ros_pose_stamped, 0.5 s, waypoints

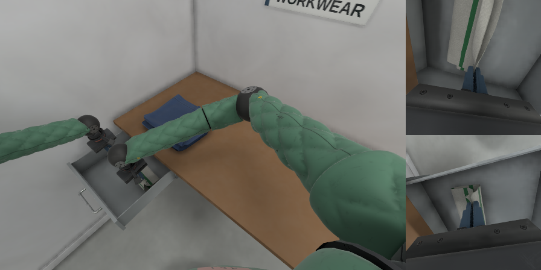R 594 196 754, 8 -10 -99, -64 76 -12, 4. L 774 347 755, 8 -10 -99, -63 76 -13, 4. Base. Head -10 48. Camera 143 -7 1512, 65 -12 -75, -17 -98 1
right_pose: {position: {x: 0.5937, y: 0.1960, z: 0.7541}, orientation: {x: -0.340, y: 0.938, z: -0.059, w: 0.019}}
right_gripper: {position: 0.0035}
left_pose: {position: {x: 0.7737, y: 0.3468, z: 0.7548}, orientation: {x: -0.339, y: 0.939, z: -0.059, w: 0.021}}
left_gripper: {position: 0.0036}
base: {forward: 0.0000, left: 0.0000, turn_left: 0.000}
head: {pan: -0.175, tilt: 0.836}

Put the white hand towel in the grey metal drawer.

right_pose: {position: {x: 0.5681, y: 0.2265, z: 0.7147}, orientation: {x: -0.339, y: 0.936, z: -0.087, w: 0.031}}
right_gripper: {position: 0.0061}
left_pose: {position: {x: 0.7479, y: 0.3776, z: 0.7151}, orientation: {x: -0.338, y: 0.937, z: -0.088, w: 0.030}}
left_gripper: {position: 0.0062}
base: {forward: 0.0000, left: 0.0001, turn_left: 0.001}
